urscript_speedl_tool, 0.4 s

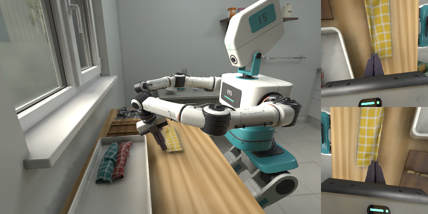R -9 455 896, 38 93 -5, -92 37 -9, 2. L 9 455 694, 36 93 13, 92 -37 9, 2. Base. Camera 485, -1 34 94, 100 1 0

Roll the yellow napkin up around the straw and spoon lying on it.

speedl(in_tool([0.000, 0.000, -0.002, 0.00, 0.00, 0.00]), a=5) # right
rq_move(215) # right
speedl(in_tool([0.000, 0.001, -0.001, 0.00, 0.00, 0.00]), a=5) # left
rq_move(215) # left
set_base([0.000, 0.000, 0.000])
